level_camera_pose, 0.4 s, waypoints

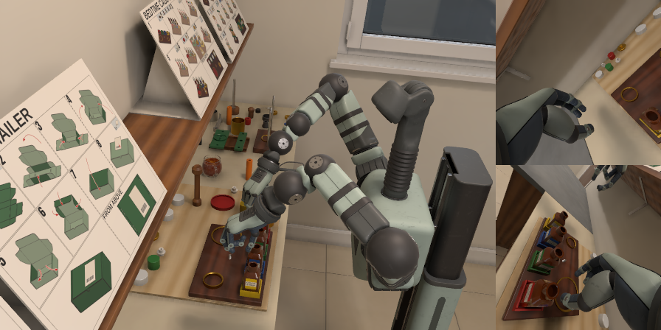R 68 843 1195, -6 100 2, -64 -2 -77, 23, tips 13 14 104, 13 64 105, 5 36 62, -9 34 55. L 25 746 906, 1 100 0, 100 -1 -5, 22, tips 13 -22 104, 20 -57 105, 5 -56 106, -9 -34 55. Base. Camera 977, 3 51 86, 100 -6 0
R517711549494600502436498423023t500500500i500500500m500500500r500500500 L506687476501600500600499495022t500500500i500500500m500500500r500500500 B500500500

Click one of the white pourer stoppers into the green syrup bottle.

R516716567495600503416498445020t500502500i500499500r500500499 L506687477501600500600499494022i500499500r500500499
